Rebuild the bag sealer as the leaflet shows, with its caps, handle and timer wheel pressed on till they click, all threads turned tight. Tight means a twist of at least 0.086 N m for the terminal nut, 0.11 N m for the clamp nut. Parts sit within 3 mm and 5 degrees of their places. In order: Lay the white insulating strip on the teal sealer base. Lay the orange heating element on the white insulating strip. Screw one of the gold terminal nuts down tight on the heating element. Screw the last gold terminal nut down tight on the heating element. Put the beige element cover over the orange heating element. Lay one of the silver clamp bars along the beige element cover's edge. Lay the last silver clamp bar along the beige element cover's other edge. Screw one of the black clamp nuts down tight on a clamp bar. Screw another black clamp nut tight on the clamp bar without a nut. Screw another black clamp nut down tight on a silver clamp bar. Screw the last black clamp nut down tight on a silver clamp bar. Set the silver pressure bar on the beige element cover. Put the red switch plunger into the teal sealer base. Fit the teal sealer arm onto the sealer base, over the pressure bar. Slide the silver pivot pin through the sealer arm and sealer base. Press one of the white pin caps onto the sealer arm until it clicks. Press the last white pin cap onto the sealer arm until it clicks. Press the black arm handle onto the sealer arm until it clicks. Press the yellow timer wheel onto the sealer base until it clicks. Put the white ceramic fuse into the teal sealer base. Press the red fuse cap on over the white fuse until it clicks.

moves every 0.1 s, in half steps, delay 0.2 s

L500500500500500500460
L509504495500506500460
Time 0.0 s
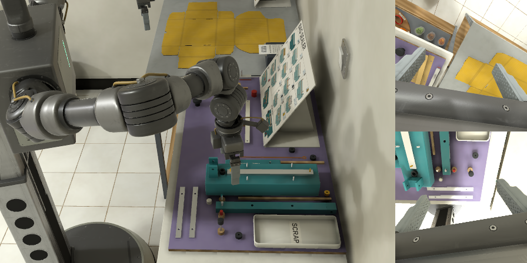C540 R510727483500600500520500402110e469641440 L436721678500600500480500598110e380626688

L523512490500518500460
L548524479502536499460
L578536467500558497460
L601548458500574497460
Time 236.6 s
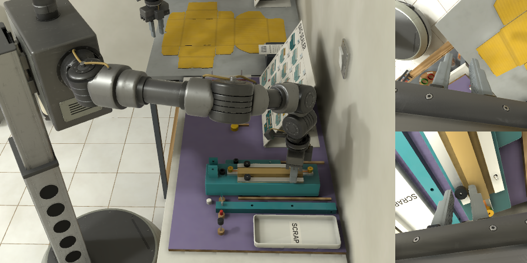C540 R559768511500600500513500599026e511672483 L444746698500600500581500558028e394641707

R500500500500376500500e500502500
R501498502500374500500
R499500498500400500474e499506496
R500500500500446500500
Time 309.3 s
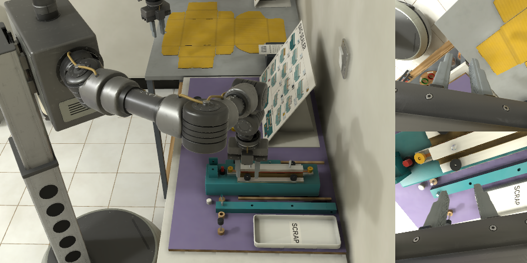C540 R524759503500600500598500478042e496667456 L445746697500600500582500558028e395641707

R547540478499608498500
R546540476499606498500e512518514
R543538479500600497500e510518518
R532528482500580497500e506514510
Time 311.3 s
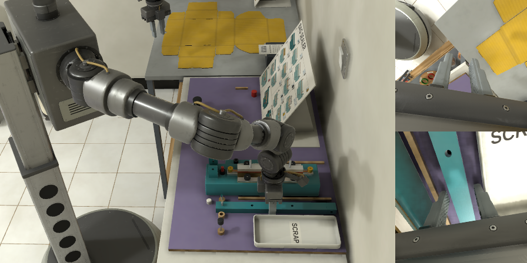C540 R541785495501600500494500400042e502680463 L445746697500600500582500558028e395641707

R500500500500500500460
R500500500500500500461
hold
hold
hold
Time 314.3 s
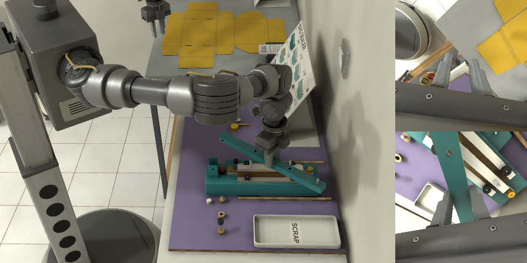C540 R541750509500600500560500580028e502658467 L445746697500600500582500558028e395641707

R499508508502434499500e504508505
R500506506500452500500
R500504503500474500500
R500498503
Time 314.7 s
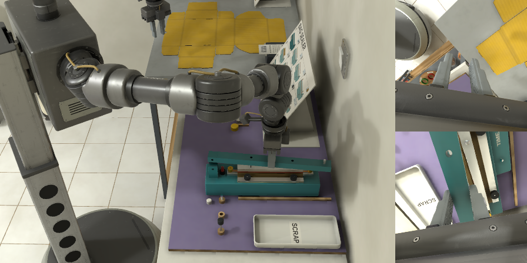C540 R541752511500600500513500599028e503659469 L445746697500600500582500558028e395641707

hold
hold
R500498500500500500500
R499498508
R500500524
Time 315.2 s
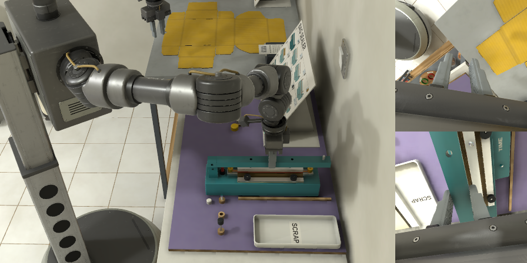C540 R541752511500600500506500600028e504659469 L445746697500600500582500558028e395641707

R500500537501498502500
R501502538500498503500
R501504528
R499508514
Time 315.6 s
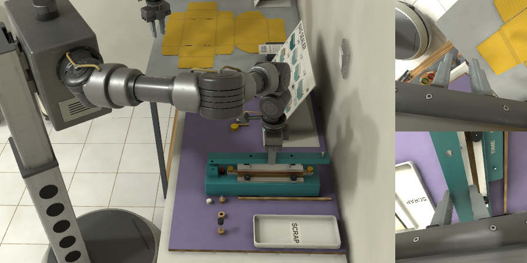C540 R542753516500600500505500600028e505659473 L445746697500600500582500558028e395641707

R498510501
R499512498
R500512500
R498512501
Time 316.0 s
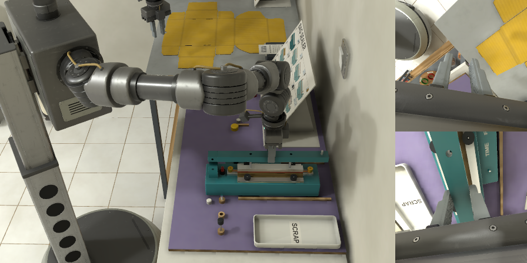C540 R542755519499600500505500600028e507660476 L445746697500600500582500558028e395641707

R498512501
R500512500
R500508500
hold
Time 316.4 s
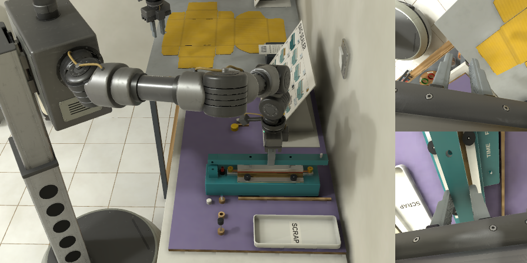C540 R542758519499600500505500600028e507661476 L445746697500600500582500558028e395641707

hold
hold
R500508500
R499516498
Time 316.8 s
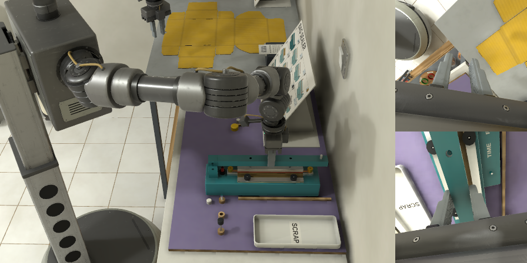C540 R542759519499600500505500600028e508662477 L445746697500600500582500558028e395641707

R499520498
R500518500
R498512501
R498504501500500500510
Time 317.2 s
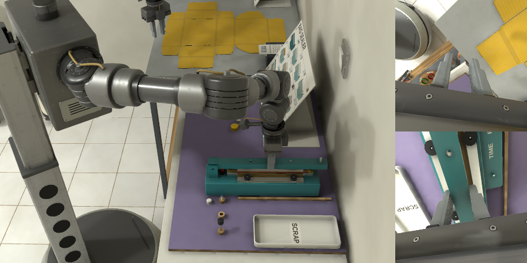C540 R542762519499600500505500600028e508664477 L445746697500600500582500558028e395641707

R497502500500500500508
hold
R500500500
R500496500
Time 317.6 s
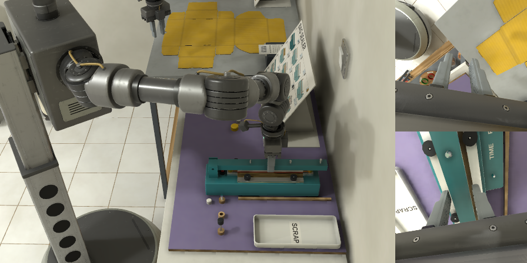C540 R542763519499600500505500600038e508665477 L445746697500600500582500558028e395641707

R500482500
R500462500
R499436498
R492422491501504504495
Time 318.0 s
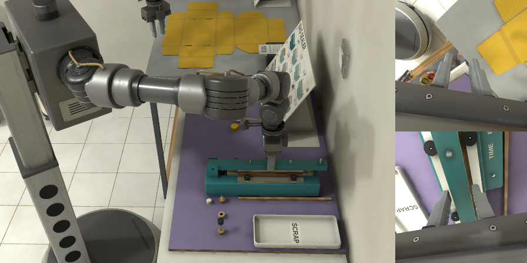C540 R542761519499600500505500600036e508664477 L445746697500600500582500558028e395641707

R472444461503520519500
R450480430506538537500
R434518406511552549500
R429538400516556552500
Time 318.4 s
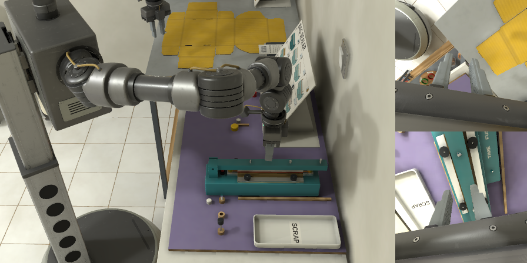C540 R538749514491600502514499599031e505659473 L445747697500600500582500558028e395641707

R425546398522556553500
R428544401526556549500
R430542404532556546500
R433540407537556542500
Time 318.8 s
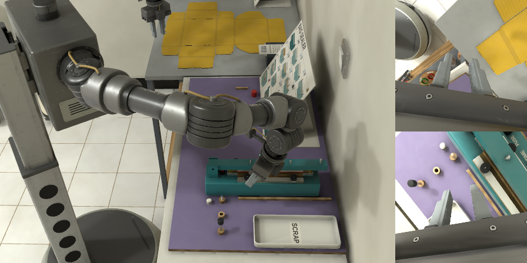C540 R523756494461589524551499586031e499667459 L445746697500600500582500558028e395641707

R440538409538554538500
R448534415537550531500e483548486
R462526438528540520500e488542486
R473514460520526511500e490532488
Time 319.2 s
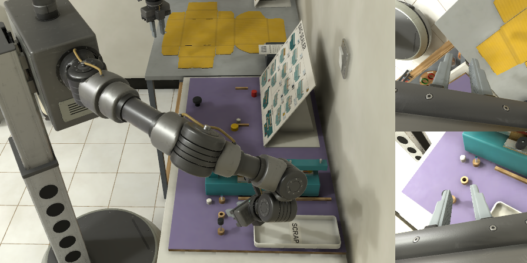C540 R510764475455565561581500559031e491679449 L445746697500600500582500558028e395641707

R487506482511512506500e495516497
R495500494e497502500
R501498502500500500500e497498500
Re497500500
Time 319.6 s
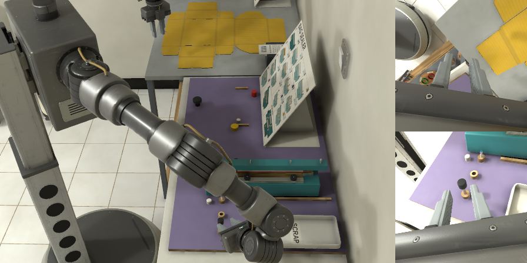C540 R506767467461553576589500546031e489685448 L445746697500600500582500558028e395641707

hold
hold
R493510514
R487518527
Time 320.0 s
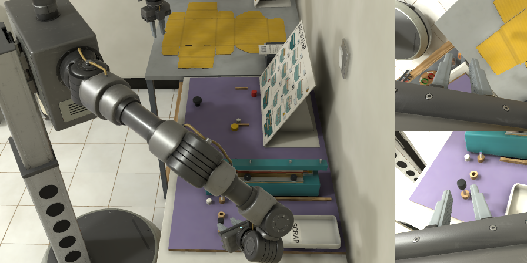C540 R506767467461553576589500545031e489685447 L445746697500600500582500558028e395641707

R480524535
R482522534
R485518526
R492512518
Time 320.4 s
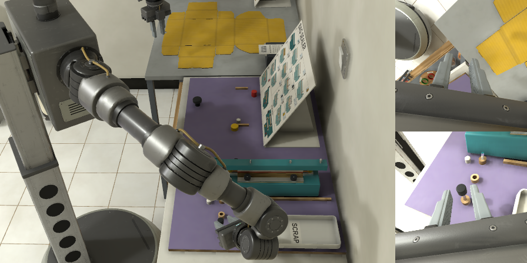C540 R503771473461553576589500546031e485687444 L445746697500600500582500558028e395641707

R496506511
hold
hold
hold
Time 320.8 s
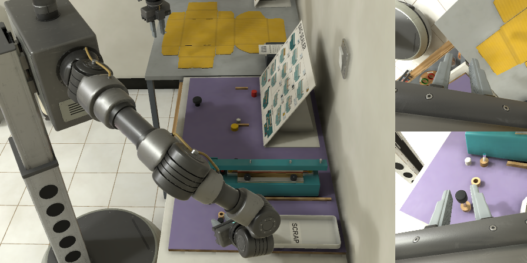C540 R501773476461553575589500546031e482687441 L445746697500600500582500558028e395641707

R499500498500500500469
hold
R500500500
hold
hold
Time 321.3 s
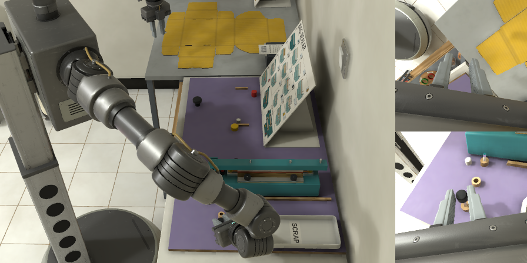C540 R501773476461553576589500546017e481687441 L445746697500600500582500558028e395641707

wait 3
R500488500
R500476500
R500462500
R498448501
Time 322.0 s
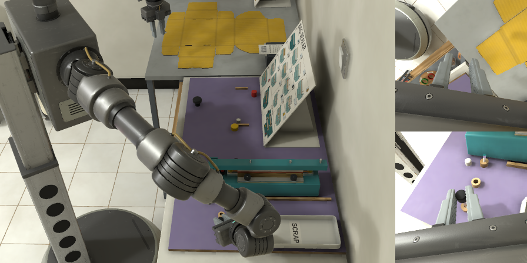C540 R501772476461553575589500546017e481687441 L445746697500600500582500558028e395641707

R497430503
R491420508
R471426528
R448442553500500500500
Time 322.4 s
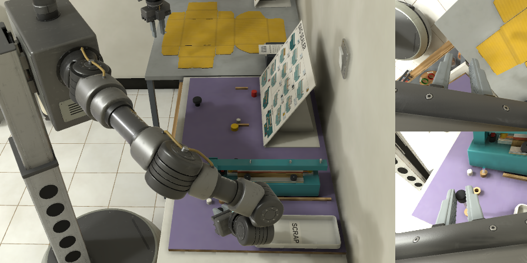C540 R501760476462553575589500545017e478682437 L445746697500600500582500558028e395641707

R435464578495502497500
R433480597486506493500
R451494611474510488500
R470502618463516482500e478508490
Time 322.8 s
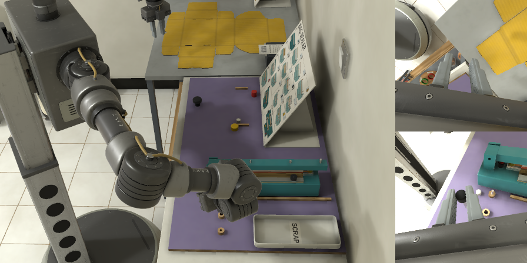C540 R491750488463556574589500545017e463677428 L445746697500600500582500558028e395641707

R484508619453518480500e530508514
R492508616450520479500
R497504579464514486500
R498500544482508492500
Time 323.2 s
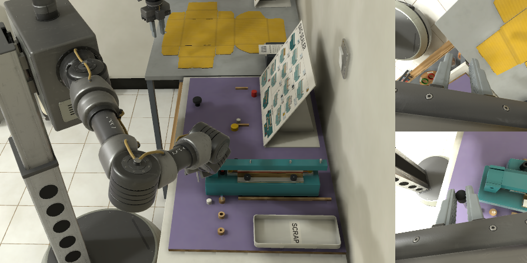C540 R485751512478579557593501536017e459678426 L445746697500600500582500558028e395641707

R497500521489504496500
R497502515492504497500
R497502518492504497500
R499502520490502498500
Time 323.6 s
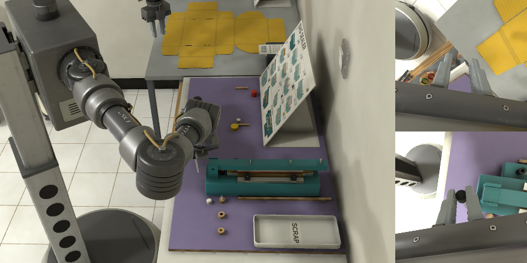C540 R484751521486588546595500530017e472677433 L445746697500600500582500558028e395641707

R499500520490502498500
R499500520490502498500
R497500518492502497500
R496500520492502497500
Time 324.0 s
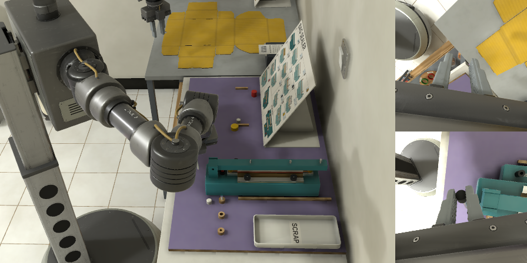C540 R484752525488591540596500528017e479677437 L445747697500600500582500558028e395641707

R494502526493502498500e545470543 Le498500501
R497502524492502499500e548440549
R501502523487504498500e557406575
R504504520482506497500e564376608
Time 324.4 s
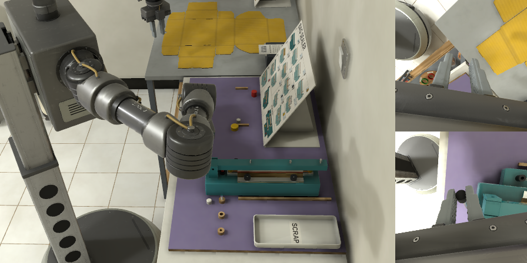C540 R483752530490593535596500526017e487674445 L445746697500600500582500558028e395641707

R507504520478508496500e564382632
R507504523476510494500e555416634
R502504527476508494500e547448631
R502506527478508496500
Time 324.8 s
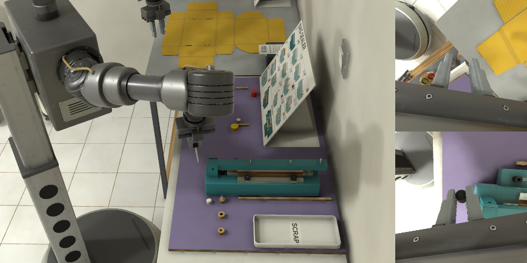C540 R484753534494597523598501522017e500652465 L445746697500600500582500558028e395641708

R514516525466512495500e536482654
R534528527445518492500e537508693
R548536525430522492500e529546705
R555540518425524493500e515572683
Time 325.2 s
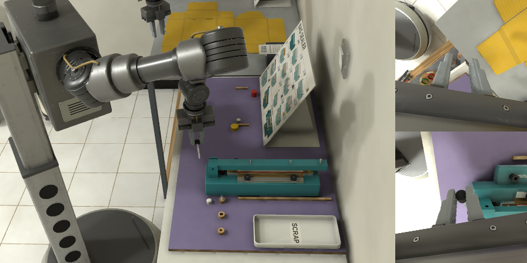C540 R486755539499600502599501514017e508644493 L445746697500600500582500558028e395641708

R549534508435520495500
R538526501449516499500
R524514498470510499500
R509506498487504500500
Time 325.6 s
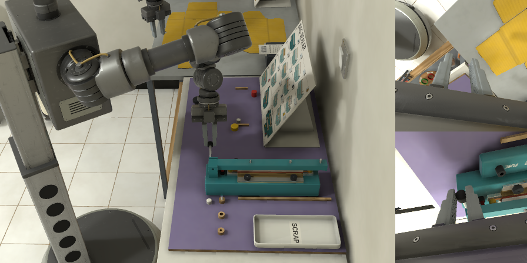C540 R497763543499589455600500498017e512655531 L445747698500600500582500558028e395642708

hold
R500500500500500500500
hold
R500500497
R499500490502502499500
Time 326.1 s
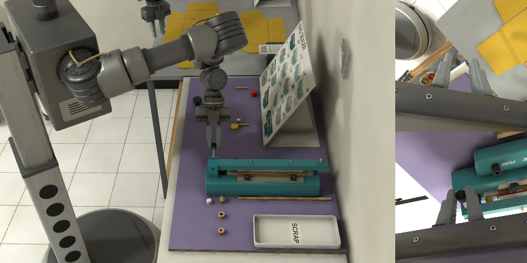C540 R499764543497585447600500495017e510660540 L445746697500600500582500558028e395641708

R498498486503502500500
R500498484
R500498487
R500500487
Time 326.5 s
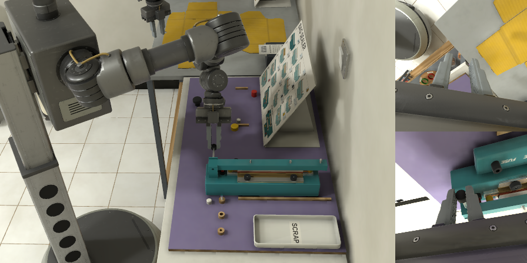C540 R499764541497585448600500494017e511659538 L445746697500600500582500558028e395642708

R499500490
R499500490
R499500490
R499500490
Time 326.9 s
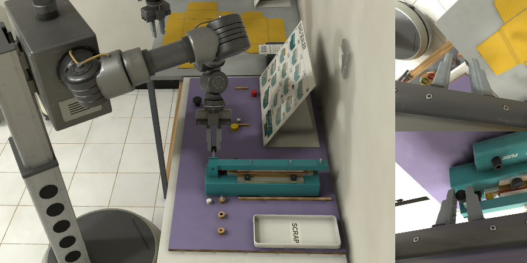C540 R499764539497585448600500494017e511659536 L445746697500600500582500558028e395642708

R499500493
hold
hold
hold
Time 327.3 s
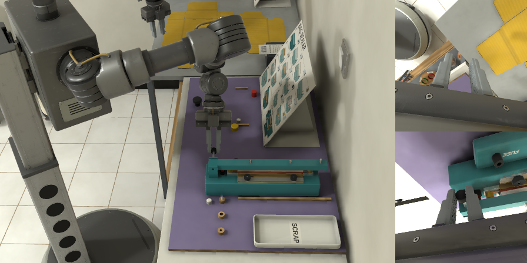C540 R499764537497585448600500494017e512659534 L445746697500600500582500558028e395642708

R500498494
R499498490
R500500484
R499500480
R499500480
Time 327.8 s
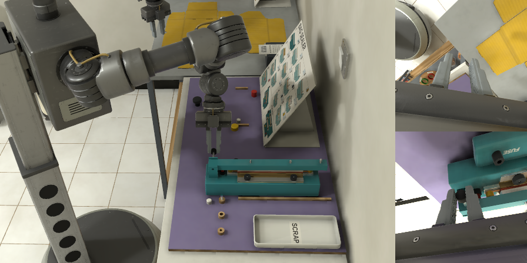C540 R499764536497585448600500494017e512659533 L445746697500600500582500558028e395642708

R499500480
R499500480
R499500480
R498500483
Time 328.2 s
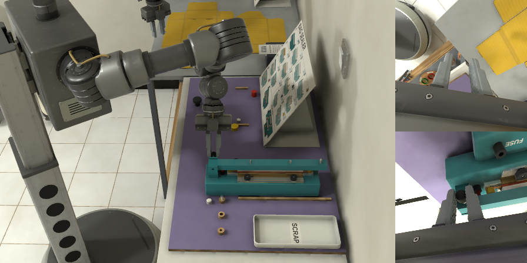C540 R498764532497585448600500494017e513659530 L445746697500600500582500558028e395642708

R500500487
hold
R500500497
hold
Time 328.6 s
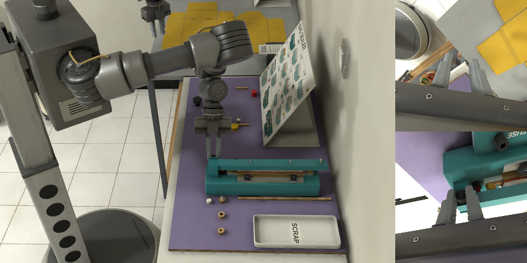C540 R498764529497586448600500494017e513659527 L445746697500600500582500558028e395642708

hold
R500500497500500500510
R500500497500500500508
hold
hold
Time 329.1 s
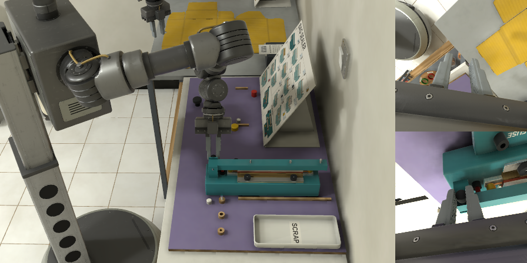C540 R498764529497586448600500494017e513659526 L445746697500600500582500558028e395642708

R500498500
R499490511
R501482531
R503470556507498499500e488470529
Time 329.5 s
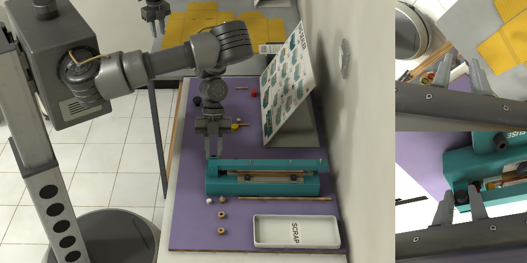C540 R498764529497586448600500494025e513659526 L445746697500600500582500558028e395642708

R502462567517494498503e488456510
R502470548547480502500e499454419
R499482517573464505500e505474310
R493490482573442511500e500526259
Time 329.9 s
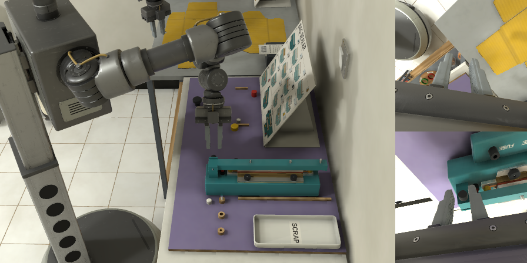C540 R499758538498588453600500496025e511653530 L445747697500600500582500558028e395641708

R488494455553420512500e482558278
R488498437526404509500
R485498434510394502500
R482498433500390500500
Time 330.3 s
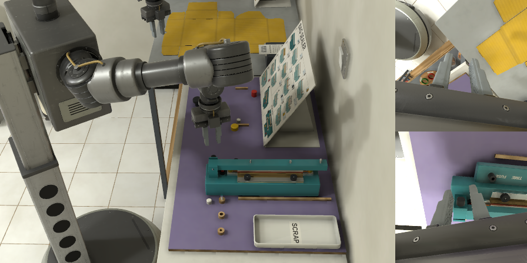C540 R498755537501600496594501535028e511655490 L445746697500600500582500558028e395642708

R483498428500390500500
R484502421500388500500e455518415
R484506421499390498500
R486518425501390492500
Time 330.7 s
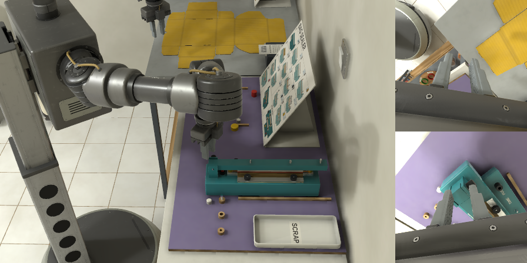C540 R494755523500600500543500590028e503661468 L445747698500600500582500558028e395642708

R486532432503392485500
R492552448507414475500
R497568466515440468500
R499574477519456467500
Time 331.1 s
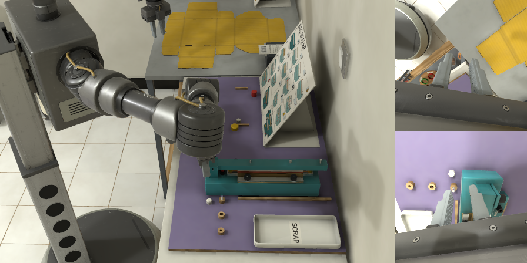C540 R492758508505600503468499595028e491668449 L445746697500600500582500558028e395642708

R501560483518470472500
R502542487514480480500
R503520495509490489500
hold
